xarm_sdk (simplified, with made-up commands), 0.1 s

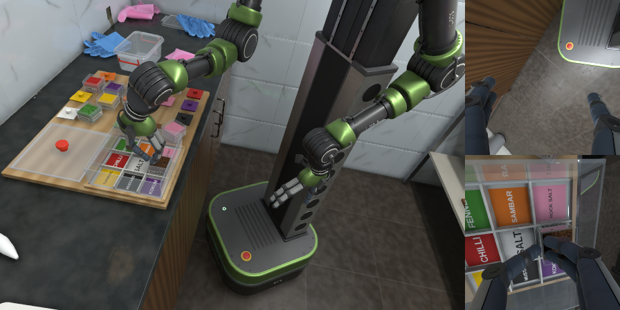R 514 46 924, -18 11 -98, -83 51 21, 4, tips 0 -10 145, 12 10 146, -12 10 146. L 122 222 787, 38 0 -93, -93 0 -38, 126, tips 0 75 145, 12 -74 147, -12 -74 147. Base. Camera 597 633 1537, -35 -61 -71, -91 39 12
right.set_servo_cartesian([514.4, 46.3, 924.3, 168.0, -0.1, -121.7])
right.set_gripper_position(25)
right.move_thumb(0.0, -10.4, 144.6)
right.move_index(11.5, 10.4, 146.1)
right.move_middle(-11.5, 10.4, 146.1)
left.set_servo_cartesian([121.8, 222.3, 786.9, -157.9, 0.0, -89.9])
left.set_gripper_position(850)
left.move_thumb(0.0, 75.2, 145.4)
left.move_index(11.5, -74.1, 146.5)
left.move_middle(-11.5, -74.1, 146.5)
base.move(0.0, 0.0, 0.0)

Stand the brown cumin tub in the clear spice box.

right.set_servo_cartesian([514.5, 46.4, 924.3, 168.0, -0.1, -121.7])
right.set_gripper_position(65)
right.move_thumb(0.0, -14.4, 144.6)
right.move_index(11.5, 12.7, 146.2)
right.move_middle(-11.5, 12.8, 146.2)
left.set_servo_cartesian([121.9, 222.3, 786.9, -157.9, 0.1, -89.9])
base.move(0.0, -0.2, 0.0)
